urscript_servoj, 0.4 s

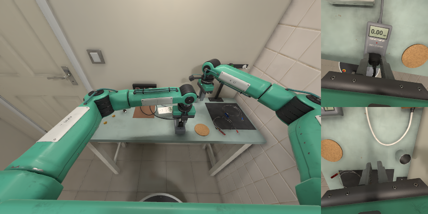R joints 84 38 -81 79 -96 95 -58, 694 -258 118, 0 0 -100, 99 15 0, 14. L joints 81 4 -87 90 80 -93 87, 522 -111 69, 1 0 -100, 2 -100 0, 28. Torso joints 587. Camera 138 0 562, 72 1 -69, 2 -100 0
servoj([1.4736, 0.6629, -1.4059, 1.3808, -1.6728, 1.6583, -1.0142]) # right
rq_move(222) # right
servoj([1.4143, 0.0664, -1.5128, 1.5648, 1.3992, -1.6194, 1.5100]) # left
rq_move(190) # left
set_torso([0.587])

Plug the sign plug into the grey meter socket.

servoj([1.4735, 0.6607, -1.4061, 1.3755, -1.6725, 1.6584, -1.0173]) # right
servoj([1.3960, 0.0680, -1.5253, 1.5588, 1.3831, -1.6059, 1.5049]) # left
rq_move(212) # left
